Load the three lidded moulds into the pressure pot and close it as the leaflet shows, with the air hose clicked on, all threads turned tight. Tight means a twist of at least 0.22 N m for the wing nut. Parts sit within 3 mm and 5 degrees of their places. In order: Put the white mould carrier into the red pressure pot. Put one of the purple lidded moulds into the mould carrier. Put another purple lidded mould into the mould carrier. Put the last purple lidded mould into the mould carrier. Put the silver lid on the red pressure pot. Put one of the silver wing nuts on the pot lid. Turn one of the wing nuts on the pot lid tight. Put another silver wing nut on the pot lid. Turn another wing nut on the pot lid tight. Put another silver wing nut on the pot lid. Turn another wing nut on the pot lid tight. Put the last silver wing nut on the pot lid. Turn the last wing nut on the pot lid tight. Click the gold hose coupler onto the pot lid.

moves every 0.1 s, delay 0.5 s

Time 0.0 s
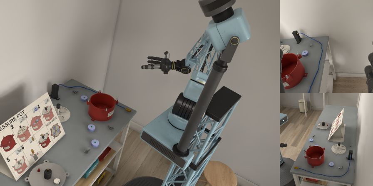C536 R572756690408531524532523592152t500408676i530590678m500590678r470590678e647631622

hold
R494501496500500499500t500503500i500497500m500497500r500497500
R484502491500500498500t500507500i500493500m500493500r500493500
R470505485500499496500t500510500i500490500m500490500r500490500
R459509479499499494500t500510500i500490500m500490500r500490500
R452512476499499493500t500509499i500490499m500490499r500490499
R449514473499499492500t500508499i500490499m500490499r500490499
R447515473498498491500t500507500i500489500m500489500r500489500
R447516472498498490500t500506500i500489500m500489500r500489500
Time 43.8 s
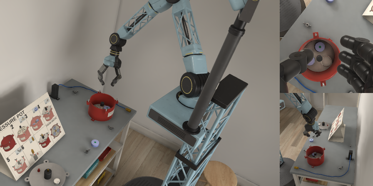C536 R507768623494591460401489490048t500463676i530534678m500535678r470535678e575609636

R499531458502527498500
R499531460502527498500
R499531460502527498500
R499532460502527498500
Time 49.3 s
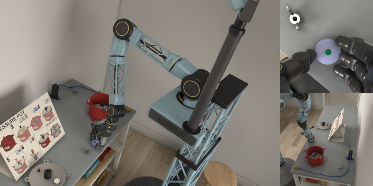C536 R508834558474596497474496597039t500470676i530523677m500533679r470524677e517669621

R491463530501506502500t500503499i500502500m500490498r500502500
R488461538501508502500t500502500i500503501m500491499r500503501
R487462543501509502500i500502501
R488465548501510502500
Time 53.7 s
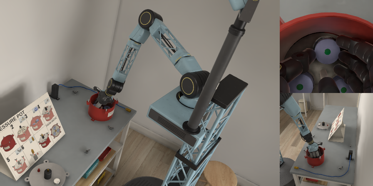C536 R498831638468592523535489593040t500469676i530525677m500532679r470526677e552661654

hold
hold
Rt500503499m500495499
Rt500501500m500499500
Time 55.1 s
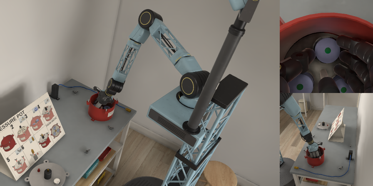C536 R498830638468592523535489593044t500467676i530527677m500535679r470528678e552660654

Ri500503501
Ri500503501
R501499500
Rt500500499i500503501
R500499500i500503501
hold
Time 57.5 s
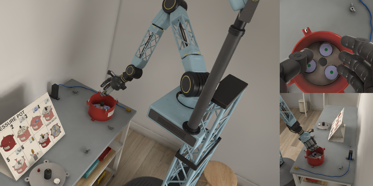C536 R506790635439578513518497598044t500465676i530533678m500533678r470532678e586631658

hold
Rt500497502i500506502m500504501r500506502
Rt500483505i500528505m500519504r500528505
Rt500466506i500563496m500539504r500564496
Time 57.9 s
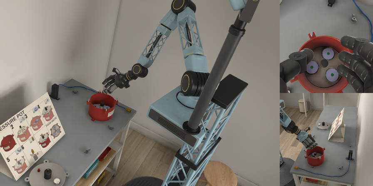C536 R507786635434574510515500599044t500465676i530533678m500533678r470532678e595632661

Rt500453501i500576483m500549499r500577483
Rt500457496i500563475m500540495r500563475
Ri500529485m500523495
Rt500485495i500514489r500513489
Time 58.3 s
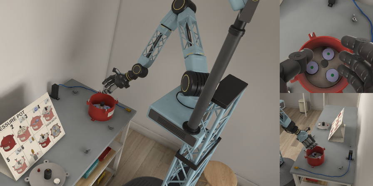C536 R507786635433574510515500599053t500461677i530541680m500538680r470541680e596632661

Ri500506495r500508493
Rm500499500r500506495
R497500492t500502499i500503498m500496500
R492500481t500506500m500493500
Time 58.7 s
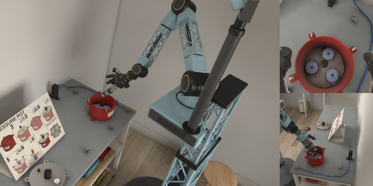C536 R507786635433574510515500599150t500414678i530618662m500588679r470618663e596632661

R486501466t500509500m500491500
R481504453t500510500m500490500
R477507445t500510500m500489500
R476509441t500508500m500489500
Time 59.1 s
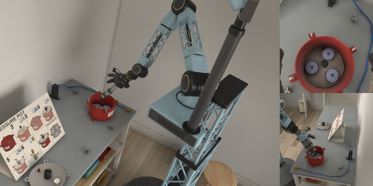C536 R507786634433574509514500599152t500409676i530624657m500589678r470624657e595632661

R476511440t500507499m500489499
R476511440t500506499m500489499
R476511440t500506499m500489500
R476511439500499500500t500507500m500489501
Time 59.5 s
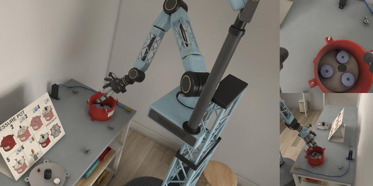C536 R500787615433574509514501599132t500421676i530625657m500576678r470625657e577636657

R476511439t500508500m500489500
R477511439t500509500m500488500
R477510440t500509500m500488500
R477509439t500509500m500489500
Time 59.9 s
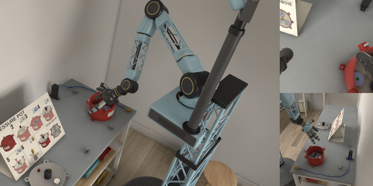C536 R491792589433574510515500599111t500428676i530625657m500563678r470625657e550646647

R477507439t500509500m500489500
R477506439t500509500m500490500
R477506439t500509500m500495500e466521455
R477506439t500510500m500496500e470522456
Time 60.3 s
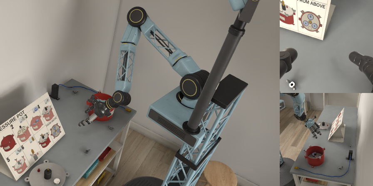C536 R481797562433574509514500599089t500437676i530625657m500549678r470625657e528657630

R477506440t500511500e473520454
R476507440t500512500
R476510440t500501500m500497500
R476512441500499500500t500503499i500498502m500492498r500498501
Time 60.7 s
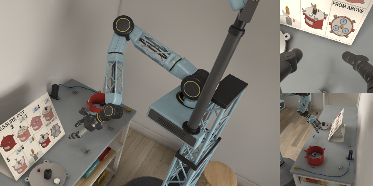C536 R472800535433574509514500599068t500447676i530625657m500538678r470625657e511667609

R477515444t500502500i500499500m500499500r500500499
R478518449t500505500m500502500r500501499
R484520461t500505500i500501499
R490519476t500502500i500503497m500497500r500500501
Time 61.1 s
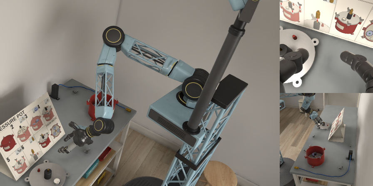C536 R462804508433574510514500599055t500457676i530625657m500536678r470625657e501675587

R495513490t500502500i500503497m500501500r500500501
R499506498i500505496
hold
Ri500505496
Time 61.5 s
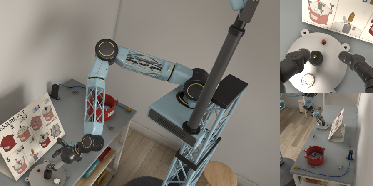C536 R454812486434574510513499599051t500460676i530620661m500534678r470625656e496685567

Ri500504496
Ri500502498
R500501500
R501508500
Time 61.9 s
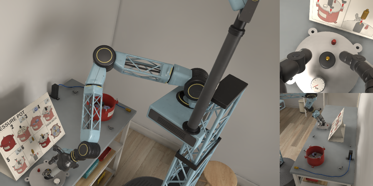C536 R453816483433574509513500599050t500462676i530622660m500535678r470624657e496689564

R502516501500501500500e499516499
R501519501
R500518501
R500517500
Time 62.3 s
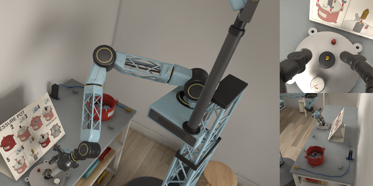C536 R453816483433574509513500599050t500462676i530625657m500535678r470624657e496689564

R501515500
hold
R501502500
hold
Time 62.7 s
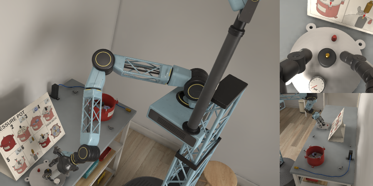C536 R453823483434574510514500599050t500462676i530625657m500535678r470625657e496695563

R500500500500501500500t500504500m500497500
Rt500507500m500493500
Rt500510500m500490500
Rt500512500m500489500
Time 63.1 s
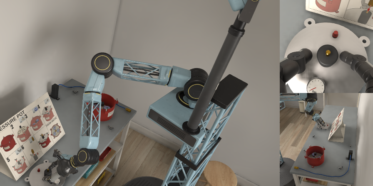C536 R453827483433574510514500599050t500462676i530625657m500535678r470625657e496698563

Rt500502499i500499501m500496499r500500501
Rt500509496i500495505m500482493r500495504
Rt500520491i500493506m500465484r500493506
Rt500528488i500493506m500455477r500490508
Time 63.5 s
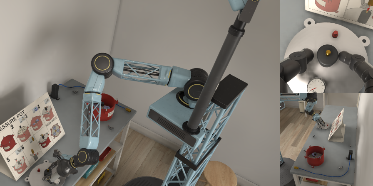C536 R453827483434574510515500599039t500467676i530625657m500530678r470625657e496699562

Ri500492506m500457478r500493505
Rt500529488i500492506m500455477r500496503
Ri500492506r500499501
Ri500492505r500501500
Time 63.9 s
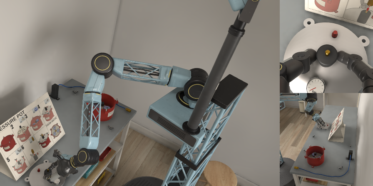C536 R453827484434574510515500599032t500472675i530621660m500527677r470618662e496699562

Ri500492505
R503493504
R506484511i500493504
R511474524
